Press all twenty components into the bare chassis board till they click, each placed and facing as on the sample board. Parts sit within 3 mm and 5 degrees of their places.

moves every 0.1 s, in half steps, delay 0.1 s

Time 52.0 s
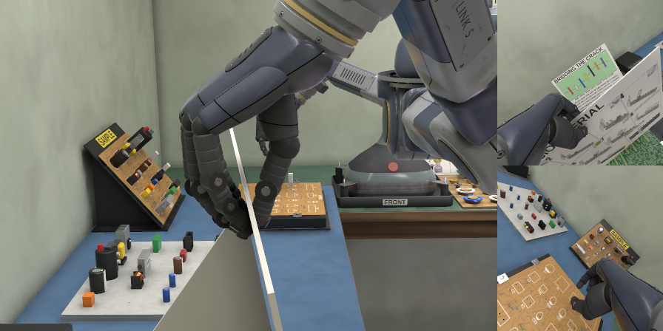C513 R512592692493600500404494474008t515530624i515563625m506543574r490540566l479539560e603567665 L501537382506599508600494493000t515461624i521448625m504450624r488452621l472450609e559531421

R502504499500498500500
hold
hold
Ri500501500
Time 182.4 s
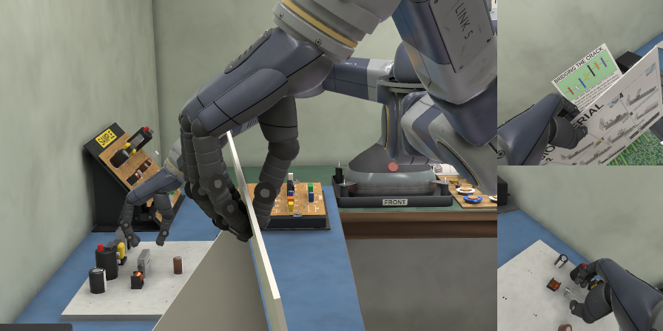C513 R448610577496600500400496505030t515524624i523569626m506570625r490540566l478539559e526540633 L500537382506599508600494493000t515460623i521448625m503450624r487452622l472450609e559531421

R488530469
R496526483501500502500
R498514494
R501506502 Lt500467482i497524486
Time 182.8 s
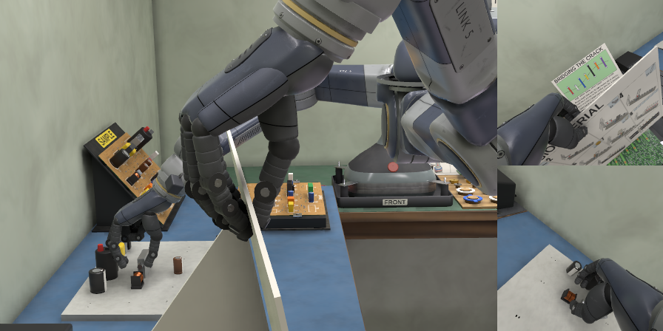C513 R445617570495600501400495505030t515524624i523569626m506570625r490540566l478539559e524544627 L500537382506599508600494493000t515460623i521448625m503450624r487452622l472450609e559531421

hold
hold
R503498500
hold
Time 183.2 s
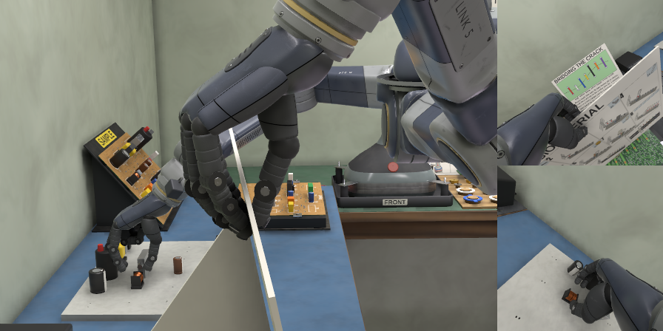C513 R445617571495600501400495505030t515524624i523569626m506570625r490540566l478539559e524544628 L501537382506599508600494493000t515461623i522448625m503450624r487452622l472450609e559531421

hold
R503496500
hold
hold
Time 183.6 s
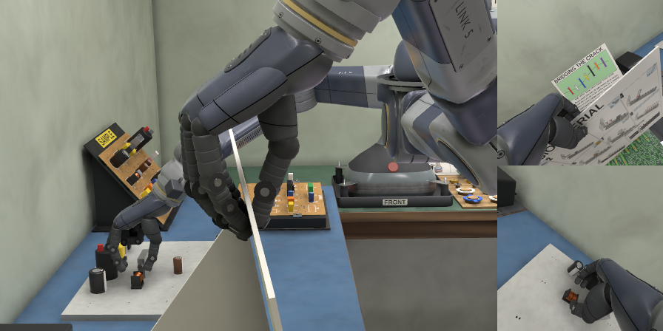C513 R445617570495600500400495505030t515524624i523569626m506570625r490540566l478539559e524544627 L500537382506599508600494493000t515461623i522448625m503450624r487452622l472450609e559531421

R502498503
hold
hold
R504508502
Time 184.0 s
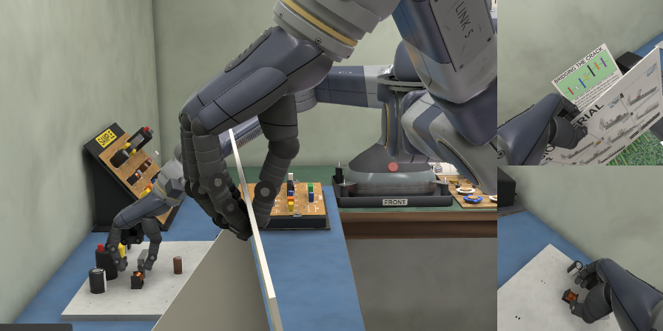C513 R445617571495600500400495505030t515524624i523569626m506570625r490540566l478539559e524544628 L500537382506599508600494493000t515461623i522448625m503450624r487452622l472450609e559531421

R506518501498500501500
R506522501
R503522500t500504500i500495500m500496500
R501516502m500495500
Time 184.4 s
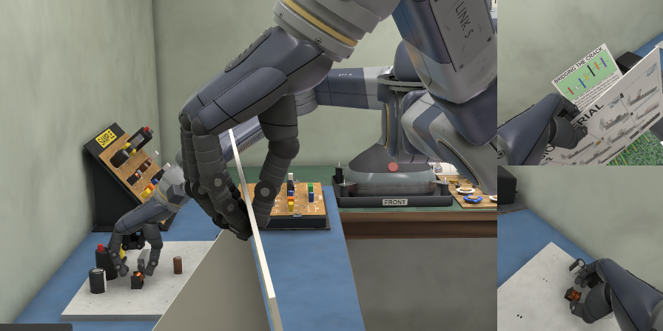C513 R446621570495600500400495505030t515524624i523569626m506570625r490540566l478539559e524547627 L500537382506599508600494493000t515461623i522448625m503450624r487452622l472450609e559531421

R503508500t500504500i500494500m500495500
Rt500503500i500494500m500495500
Rt500503500i500494500m500495500
Rt500503501i500494500m500495500
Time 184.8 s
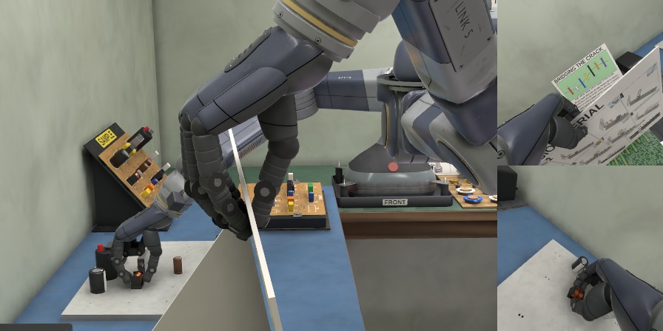C513 R446623570494600500400494505018t515529624i523562626m506563625r490540566l478539559e524548627 L500537382506599508600494493000t515461623i522448625m503450624r487452622l472450609e559531421

Rt500503500i500499499m500495500
R504500502t501503499i500496499m500498499
Rt501513496i499492497m500495497r500501498l500501498
Rt502522492i498487496m499491495r500500497l501500497
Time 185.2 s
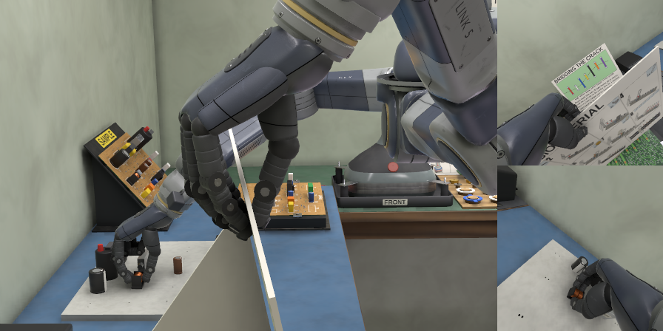C513 R446623570494600500400494505015t515530624i524560626m506560625r490540566l478539559e524548627 L500537382506599508600494493000t515461623i522448625m503450624r487452622l472450609e559531421

Rt502524491i497486495m499489495r500500497l501501497
R503496500t502524491i497485495m499488495r500500497l501501497
R504482502r500500497e497486500
R505466507r500500497l500500498e502472506
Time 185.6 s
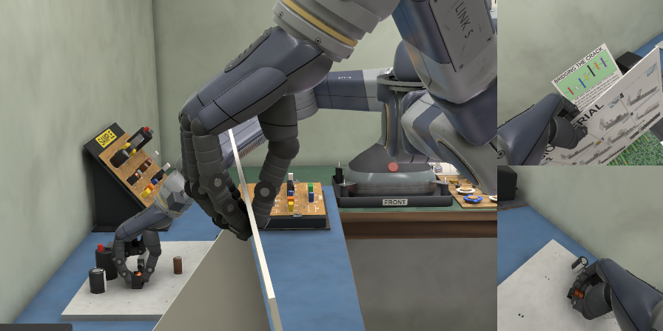C513 R446622570494600500400495506012t515532624i523559626m505559625r490540562l479540555e524547627 L500537382506599508600494493000t515461623i522448625m503450624r487452622l472450609e559531421

R514446520t503524491m500489495r500500497l500500498
R525432539
R545440566r500501497l500501498
R558446589e557458580
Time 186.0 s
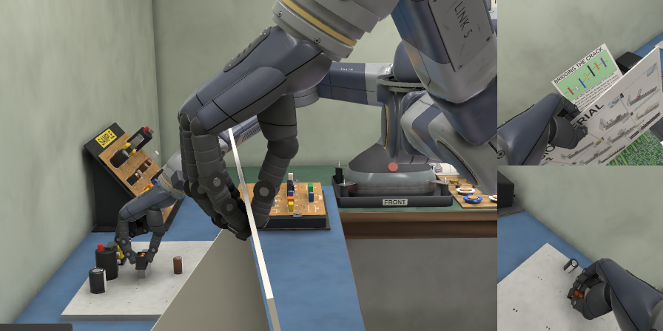C513 R450611576494600500400494505012t515531624i523559626m506559625r490540559l479540553e529539637 L501537382506599508600494493000t515461623i522448625m503450624r487452622l472450609e559531421

R567460602e572460584 Li497525485m502509495
R572472606r499501499l500501499e585466582
R574482607e592476574
R573488610e603476569
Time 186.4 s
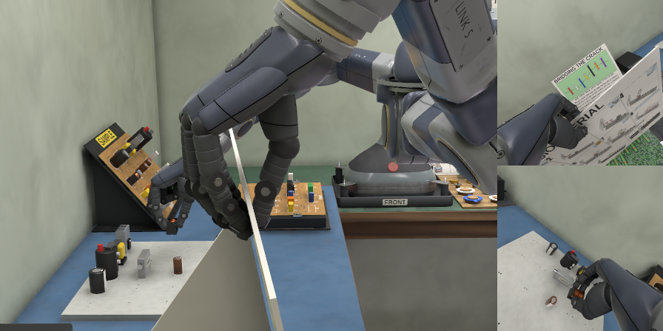C513 R464603598494600500400494506012t515531624i523558626m506559625r490541557l478542551e548531656 L501537382506599508600494493000t515461623i521448625m505450624r487452622l472450609e559531421

R573494610r500502499e609480560
R575498609e615490551
R575502609500500497500e620512545
R573504610
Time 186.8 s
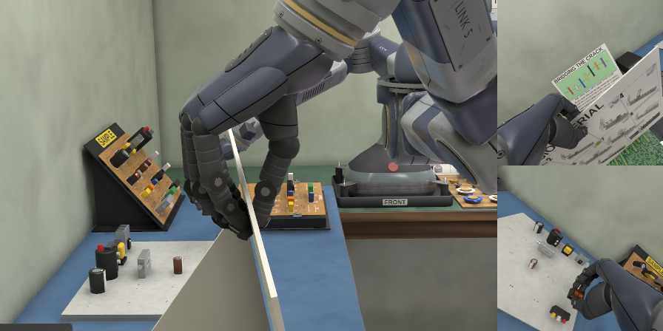C513 R480602622494600500400494506012t515531624i523558626m506559625r490543556l478542551e574530668 L501537382506599508600494493000t515461623i521448625m505450624r487452622l472450609e559531421

R572510608
R572514606e608494507
R571518604e596494498
R566518600e584506494
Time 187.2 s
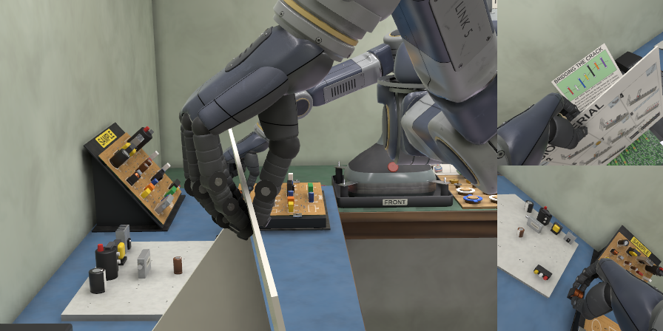C513 R496604645495600500400495506012t515531624i523558626m506559625r490543556l478542551e598530670 L501537382506599508600494493000t515461623i521448625m505450624r487452622l472450609e558531421

R557522587e571518493
R550526575e559526493
R542528559e540532494
R530526542e531530495
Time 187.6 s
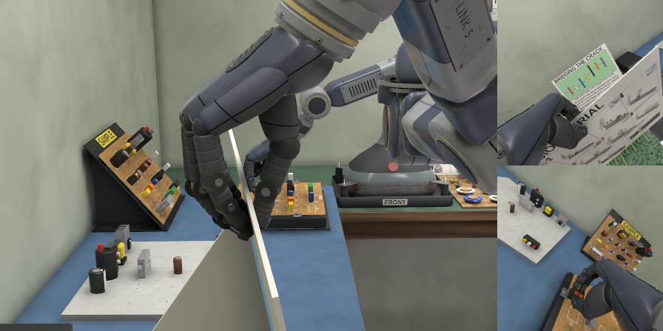C513 R508610663495600500400495506012t515531624i523558626m506559625r490543556l478542551e611536668 L501537382506599508600494493000t515461623i521448625m505450624r487452622l472450609e558531421

R517526524e513526498
R508522511e503516500
R505512504e500506500
hold
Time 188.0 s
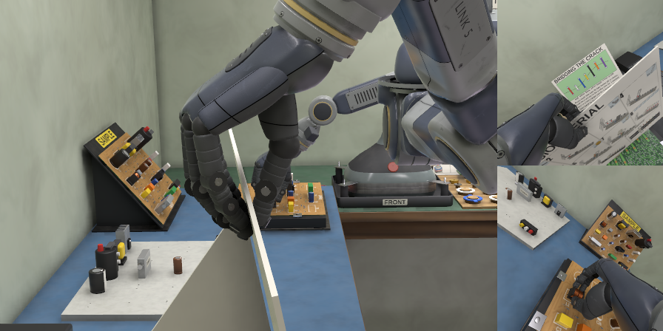C513 R511615668495600500400495506012t515531624i523558626m506559625r490543556l478542551e613540668 L500537382506599508600494493000t515461623i521448625m505450624r487452622l472450609e558531421

hold
R501498502
hold
R500500500497502500500
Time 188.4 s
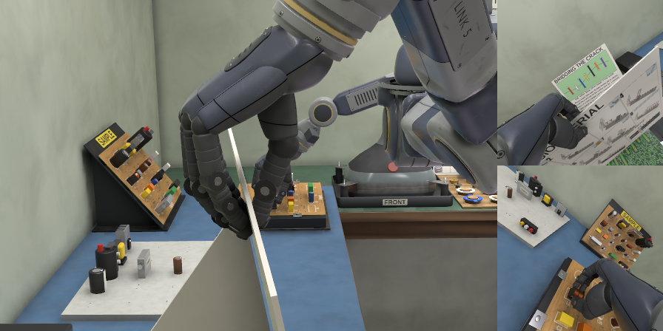C513 R511615668495600500400495506012t515531624i523558626m506559625r490543556l478542551e613540668 L500537382506599508600494493000t515461623i521448625m505450624r487452622l472450609e558531421

R498500501493504497500
R498500501
R500502500
R503504500
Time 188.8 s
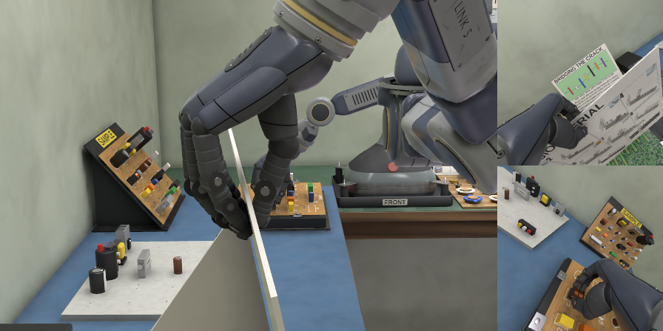C513 R510615668496600497400496508012t515531624i523558626m506559625r490543556l478542551e612540668 L500537382506599508600494493000t515461623i521448625m505450624r487452622l472450609e558531421

R503506500
R503508500 Lt501467482r502505497
R503506500
hold
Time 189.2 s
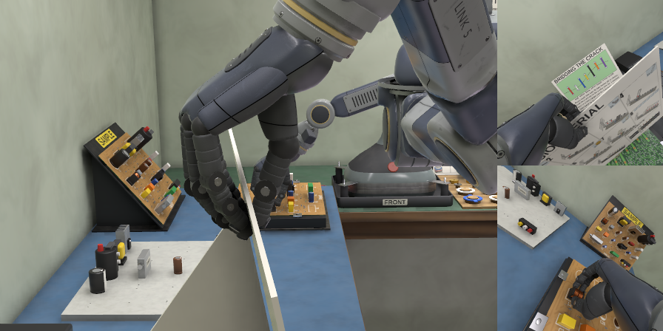C513 R510617668496600497400496507012t514531624i523558626m506559625r490543556l478542551e612541668 L501537382506599508600494493000t515461623i521448625m505450624r488452621l472450609e558531421

R501504502500502500500 Lr500503498
hold
hold
R504510502
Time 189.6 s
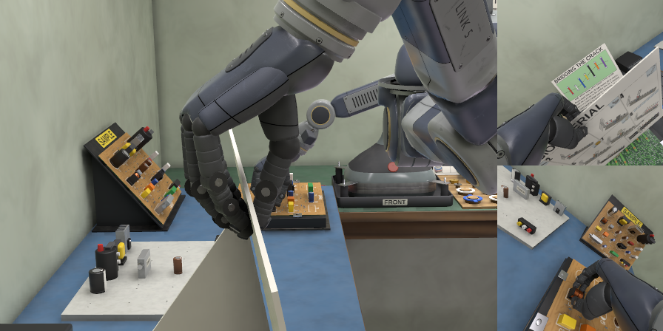C513 R510617668496600498400496508012t514531624i523558626m506559625r490543556l478542551e612541668 L501537382506599508600495493000t515461623i521448625m505450624r488451621l472450609e558531421

R504516502
R504520502e498506501
R502524503e494508502
R502526503m500490496e494510502
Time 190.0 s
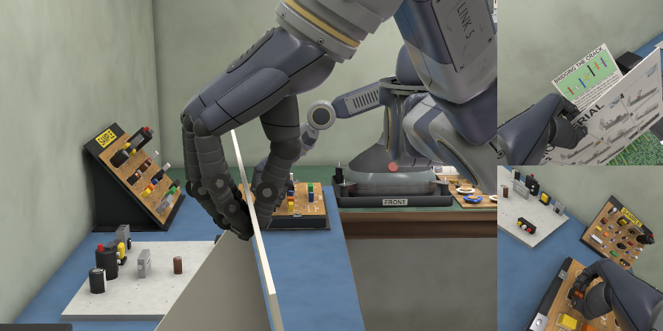C513 R510617668495600498400495508012t514531624i523558626m506559625r490543556l478542551e612541668 L501537382506599509600495493000t515461623i521448625m505450624r488451621l472450609e558531421

R502526503e498510501
Re498510501
Rm499489495
hold
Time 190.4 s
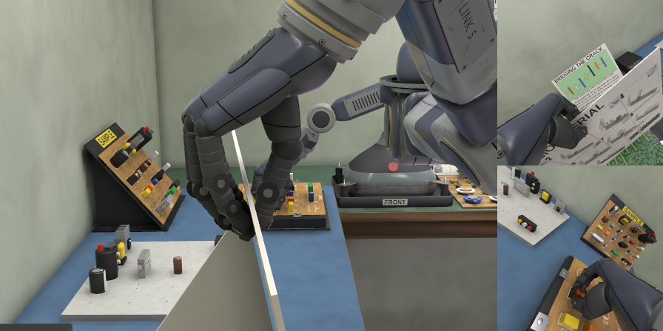C513 R510619668496600498400496508011t515531624i523556625m507557624r490543556l478542551e611542668 L501537382506599508600495493000t515461623i521448625m505450624r488451621l472450609e559531421

hold
R504508502
R504504502
R504500502
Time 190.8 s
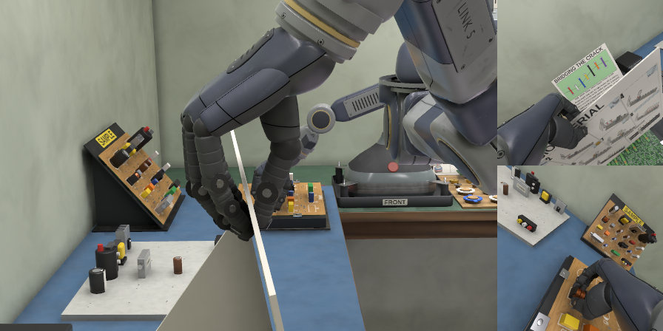C513 R510619668496600498400496508011t515531624i523557625m506558624r490543556l478542551e611542668 L501537382506599508600495493000t515461623i521448625m505450624r488451621l472450609e558531421

R503494500
R503492500
R503492500
hold
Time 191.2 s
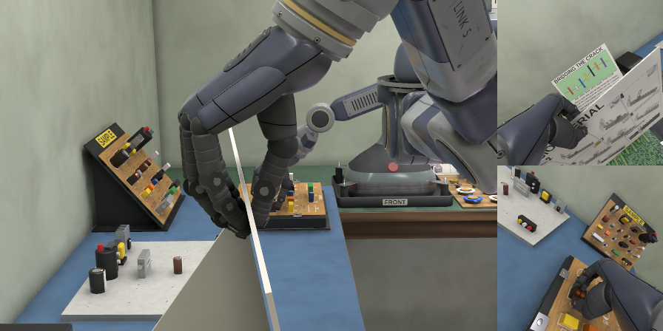C513 R510619668496600497400497508011t515531624i523557626m506558624r490543556l478542551e612541668 L500537382506599508600494493000t515461623i521448625m505450624r488451621l472450609e558531421

R503492500
hold
R503492500 Lt502467482m500510494
Rt502519494i499491497m499493497
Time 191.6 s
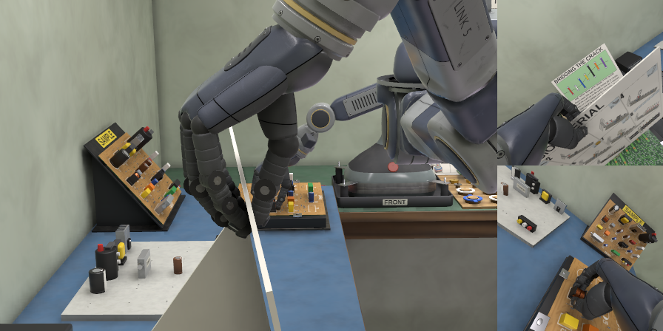C513 R510619668496600497400496508011t515531624i523557626m506558624r490543556l478542551e612541668 L500537382506599508600494493000t515461623i521448625m505450624r488451621l472450609e559531421

R503496500t500506498i500497499m500497499
R503498500t500499500i500501500m500501500 Lm502507496
R503500500t500498500i499502500m500502500
Rt500497500i499503500m500503500
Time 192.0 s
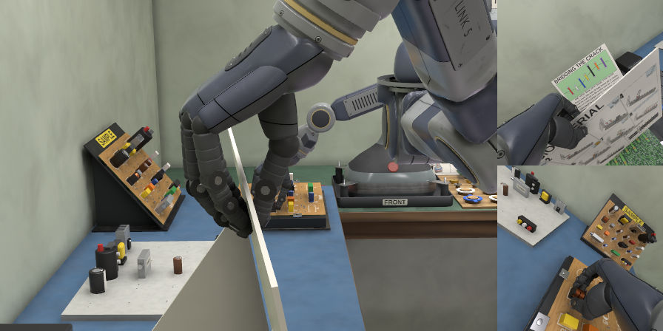C513 R510618668496600498400496508015t515529624i523559626m507560625r490543556l478542551e612542668 L501537382506599508600494493000t515461623i521448625m503450624r488452621l472450609e559531421

Rt500497500i500504500m500504500
Rt500496500i500508500m500506500r500498504l501498502
Rt500499500i501506499r500499503l500499503 Lm502508495r501503499
Rr500498507l501498506
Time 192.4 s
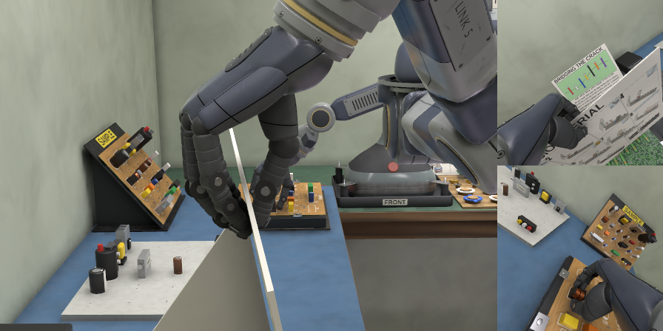C513 R510618668496600498400496508023t515526624i523563626m506564625r490543557l478541551e612542668 L500537382506599508600494493000t515461623i521448625m503450624r488452621l472450609e558531421

Rr500499504
Rm500501500l500500502 Lm500510494
R503502500t500501500r500500502l500500502
Rr500500502
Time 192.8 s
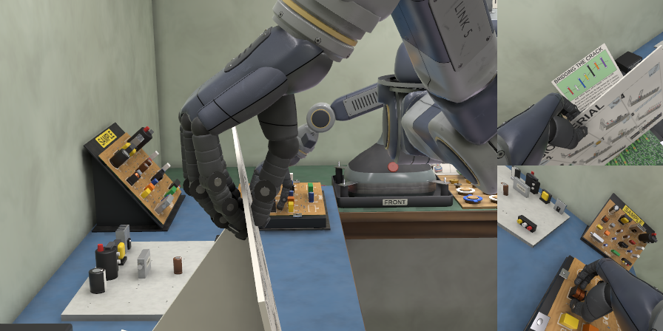C513 R510619668496600498400496508026t515526624i524567625m506567625r490541563l478540557e612542668 L500537382506599508600494493000t515461623i521448625m504450624r488451622l472450609e558531421

Rr500500502l501499502
Rr500500502l500500501 Lm501509495
Rl500500501
hold
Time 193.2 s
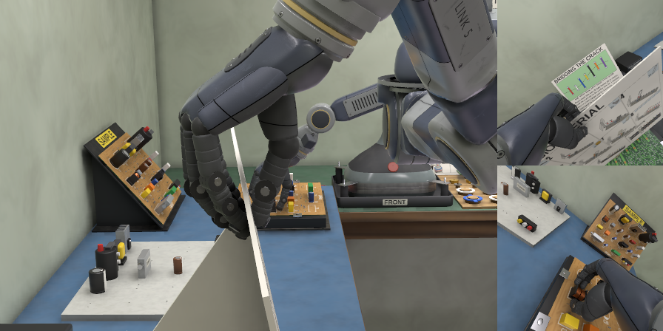C513 R510619668496600498400496508025t515526624i524567625m506567625r490541565l479539559e611542668 L500537382506599508600494493000t515461623i521448625m503450624r488451622l472450609e558531421

R504492502
R503478500r500499500e502484499
R498460494e502472499
R491444480500498500500e494464499
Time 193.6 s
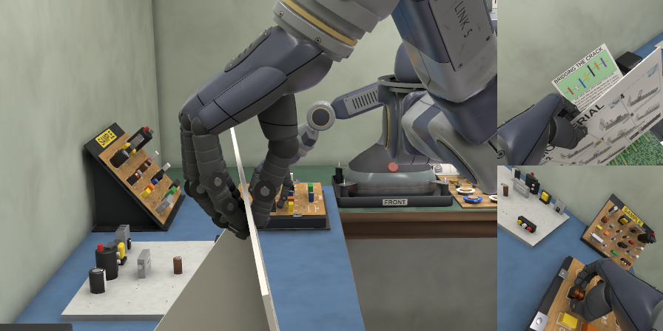C513 R510616668496600498400496509025t515526624i524567625m506567625r490540566l478539560e612539668 L501537382506599508600494493000t515461623i521448625m503450624r488451622l472450609e558531421

R478438459500494500500t500498500i500502500m500502500e481456501
R463444431500492500500e461452503
R450456413501490502500e439454504
R445472402501490502500e424462503
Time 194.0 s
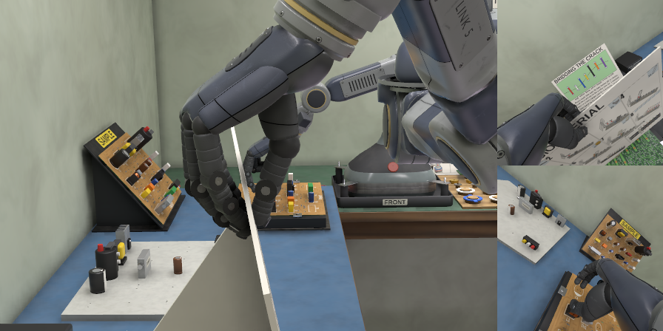C513 R504603656496600498400496504029t515525624i524569625m506569625r490540566l478539560e604529669 L501537382506599508600495493000t515461623i521448625m503450624r488451622l472450609e558531421

R441484397500490500500e420498508
R441494397500490500500e414522507
R441500397501490502500e404520499
R443506396501490502500e397514490
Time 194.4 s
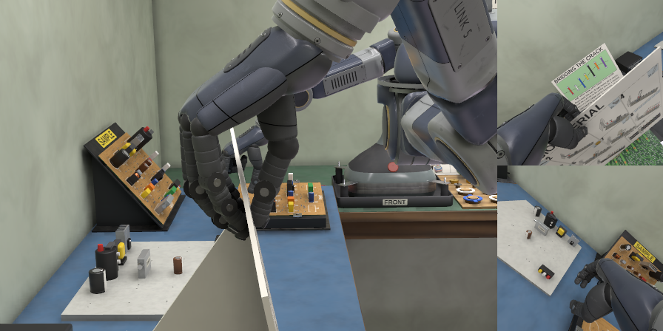C513 R490601634496600498400496496029t515524624i524569625m506569625r490540566l478539560e584530669 L500537382506599508600494493000t515461623i521448625m503450624r488451622l472450609e558531421

R443512396500490503500e396514481
R443518396500490503500
R445520402501490502500
R447522408501490502500e404524458
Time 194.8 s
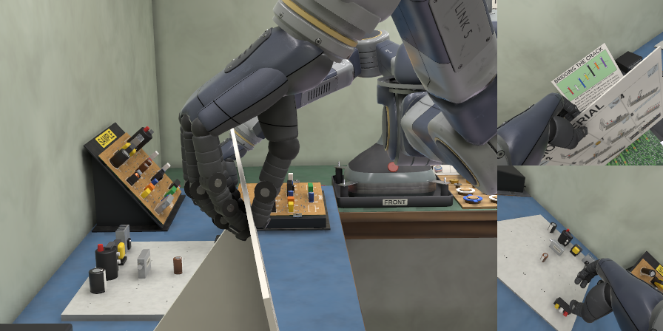C513 R477604610496600498401495488029t515524624i524569625m506569625r490540566l478539560e561535664 L500537382506599508600494493000t515461623i521448625m503450624r488451622l472450609e558531421

R454524418501492502500
R462528429500492503500
R471530445500494503500
R477528457501496502500e458524468
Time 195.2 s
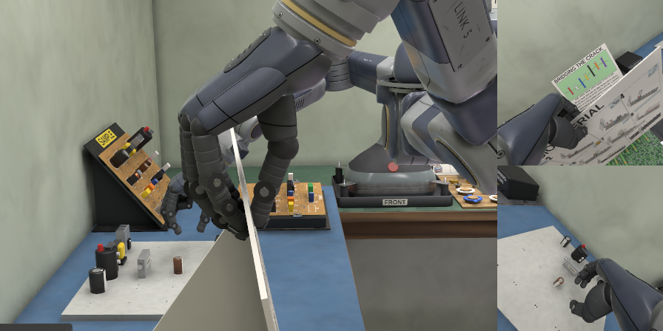C513 R466610593495600499402495482029t515524624i524569625m506569625r490540566l478539560e545541655 L500537382506599508600494493000t515461623i521448625m503450624r488451622l472450609e559531421

R485526472500496500500e469516478
R494522485498498501500e485516486
R498514494e493510493
hold
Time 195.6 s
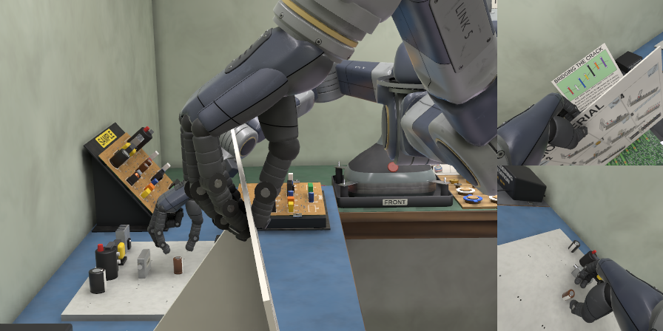C513 R463615587495600499402495480029t515524624i524569625m506569625r490540566l478539560e541544651 L500537382506599508600494493000t515461623i521448625m503450624r488451622l472450609e559531421

hold
hold
hold
hold
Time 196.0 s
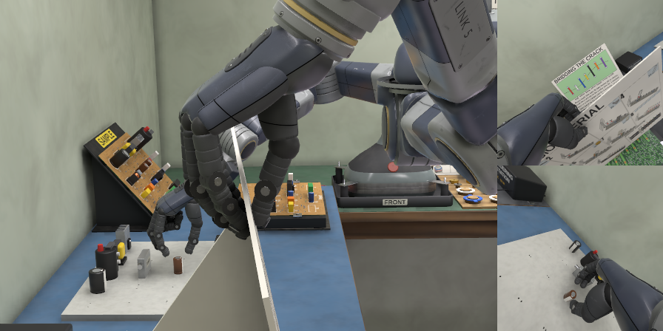C513 R463616587495600499402495480029t515524624i524569625m506569625r490540566l478539560e541544651 L501537382506599508600494493000t515461623i521448625m503450624r488451622l472450609e559531421

R502498503
hold
hold
hold
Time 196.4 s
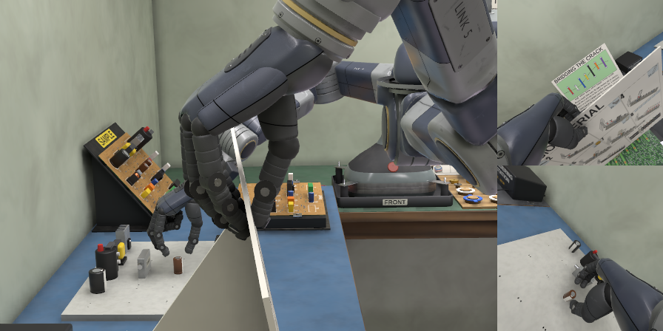C513 R463616587495600499402495480029t515524624i524569625m506569625r490540566l478539560e541544651 L500537382506599508600494493000t515461623i521448625m503450624r488451622l472450609e559531421

R503508500
R504518499
R504524499
R503522500501500502500t500504500i500497500m500496500
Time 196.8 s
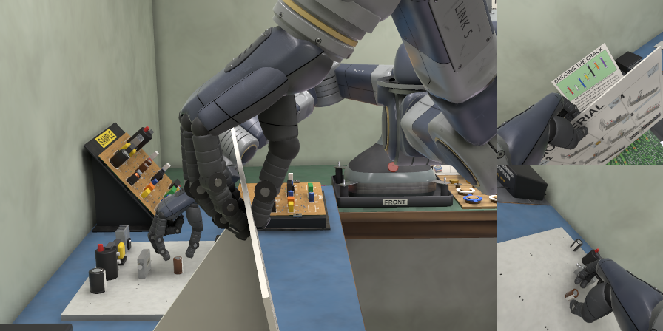C513 R463619587495600499402495480029t515524624i524569625m506569625r490540566l478539560e541546651 L500537382506599508600494493000t515461623i521448625m503450624r488451622l472450609e559531421

R503516500t500505500i500496500
R503510500m500496500
Rt500504500i500496500m500496500
Rt500504500i500496500m500496500
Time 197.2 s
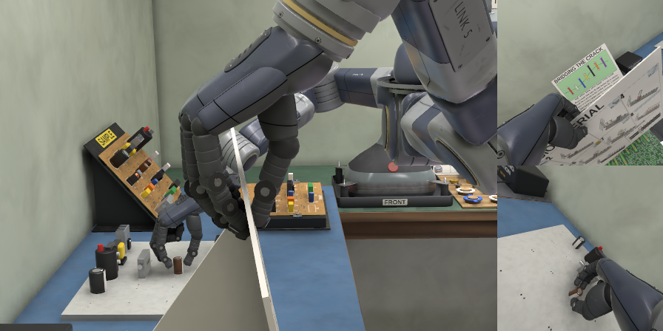C513 R463622587494600499402494480020t515530624i524565625m506564625r490540566l478539560e541548651 L500537382506599508600494493000t515461623i521448625m503450624r488451622l472450609e559531421

Ri500496500m500496500
Rt500504500i500496500m500495500
Rt500504500i500496500m500495500
Rt500499500i500496500m499500500
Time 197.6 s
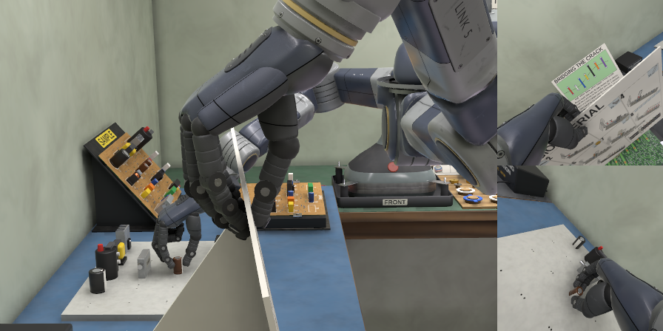C513 R463622587494600499402494480012t515532625i524560625m507560626r490540566l478539560e541548651 L500537382506599508600494493000t515461623i521448625m503450624r488451622l472450609e559531421

Rt501504499i500499500m500499499
R502500503t501511496i499497498m500496497r500501498l500500498
R502498503m500496498r500500497l501500497
R503484505i499496498m500496498r500500497
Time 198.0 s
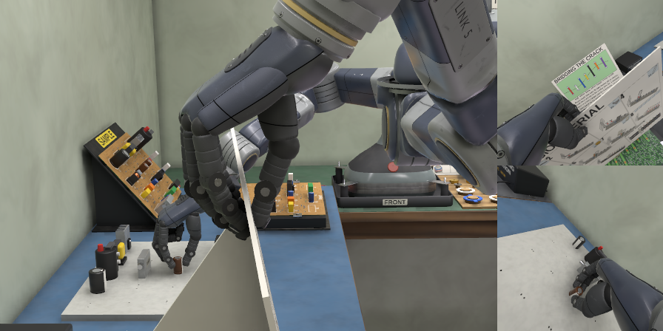C513 R463622587494600499402494480010t515534624i524560625m506559624r490540564l479539558e541548651 L500537382506599508600494493000t515461623i521448625m503450624r488451622l472450609e559531421

R507468510t501510497i499494498m500495498r500500497l501501497
R518460532r500500497e523466523
R528456556r500500497l500500498e543458536 Le497498500
R539456583r500500497l500500498e565456547
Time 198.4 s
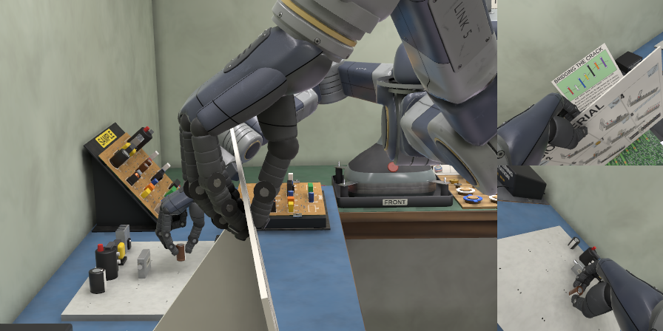C513 R466614593494600499402494480010t515534624i524560625m507559624r490540560l479540555e547542656 L500537382506599508600494493000t515461623i521448625m503450624r488451622l472450609e559531421

R549458600e586458552
R553464609499500498500t501511497r500501498l500501498e594458546
R554468611t501513496i499494498m499494498r500501498l500501498e598466538
R554472614t501514496i499493498m499493498e601478531
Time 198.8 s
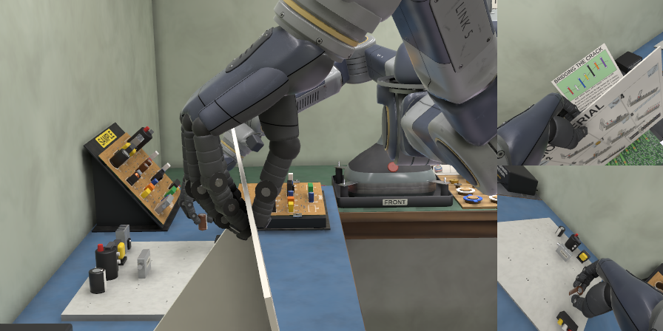C513 R477606616494600499402494480010t515535624i524560625m506559625r490541558l478541552e567533666 L501537382506599508600494493000t515461623i521448625m503450624r488451622l472450609e559531421

R554476614t501515495i499492498m499493497r500501499l500501499e601490524
R555480613m500493497l500501499e598504517
R555482615r499501499e600520513
R555486615e588534506
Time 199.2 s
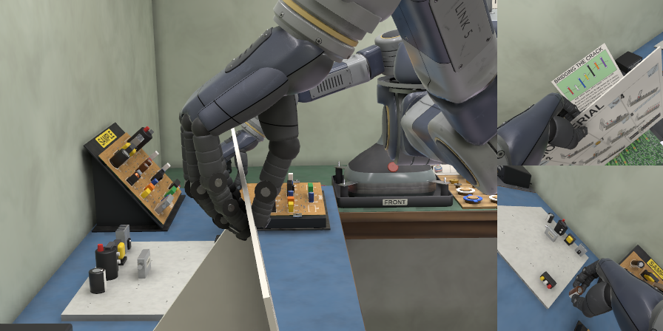C513 R489601641494600499402494480009t515535624i524560625m506559625r490542556l478542551e590534670 L501537382506599508600494493000t515461623i521448625m503450624r488451622l472450609e558531421

R555490615e576536500
R556496617e568538496
R555502615500498500500e555540495 Lt503467482m502510495r500502499
R553510609e541536493
